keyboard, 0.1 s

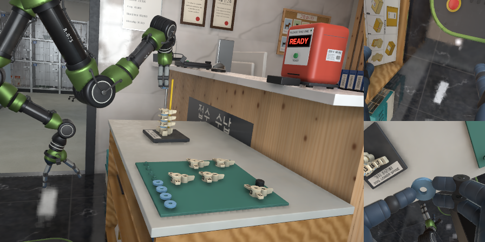R -58 115 1165, 7 100 3, -5 3 -100, 18, tips 0 -18 129, 12 17 131, -12 17 131. L -482 570 1211, 22 97 11, -87 24 -42, 126, tips 0 75 145, 12 -74 147, -12 -74 147. Base. Camera 1118, 2 21 98, 100 -9 0

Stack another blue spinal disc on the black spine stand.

R> a1 r10 w21 q3 x15
